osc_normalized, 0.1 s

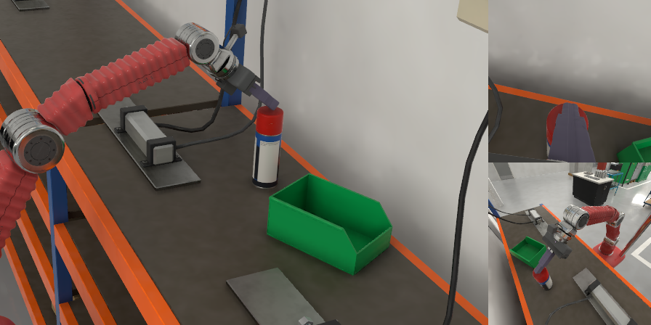R 793 67 218, 76 6 -65, 9 -100 1, 0. Camera -71 -1442 964, 41 78 -46, 90 -44 6

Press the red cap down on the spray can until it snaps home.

[-0.001, 0.001, -0.027, 0.000, 0.000, 0.000, 1.00]
